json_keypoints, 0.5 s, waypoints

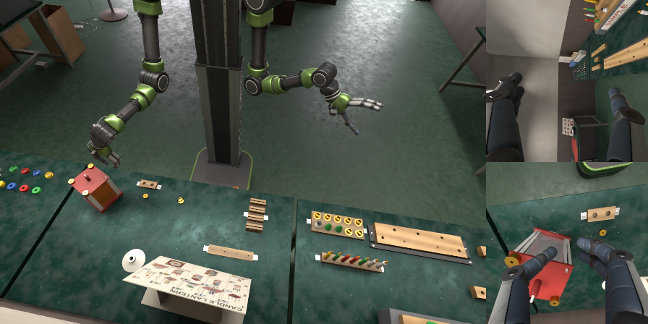R 497 -407 198, 1 2 -100, 6 100 2, 30, tips 0 -24 145, 12 23 146, -12 23 146. L 339 664 512, 49 86 -14, -7 -12 -99, 126, tips 0 75 145, 12 -74 147, -12 -74 147. Base. Camera 1081 280 1176, -58 -6 -81, -14 99 3
{"right": {"points": [495.3, -409.3, 318.4, 495.2, -431.5, 197.9, 498.0, -381.8, 199.0], "thumb": [0.0, -23.7, 145.0], "index": [11.5, 23.1, 146.2], "middle": [-11.5, 23.3, 146.2]}, "left": {"points": [279.7, 561.4, 529.1, 333.3, 655.5, 439.7, 344.2, 673.4, 584.3], "thumb": [0.0, 75.2, 145.4], "index": [11.5, -74.1, 146.5], "middle": [-11.5, -74.1, 146.5]}, "base": [0.0, 0.0, 0.000]}

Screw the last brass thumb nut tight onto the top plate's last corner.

{"right": {"points": [548.3, -282.8, 216.5, 565.5, -300.4, 96.4, 530.3, -264.9, 96.6], "thumb": [0.0, -24.4, 145.1], "index": [11.5, 23.2, 146.1], "middle": [-11.5, 23.9, 146.5]}, "left": {"points": [280.5, 561.4, 528.9, 334.2, 655.5, 439.5, 345.0, 673.3, 584.1]}, "base": [0.1, 0.0, 0.000]}
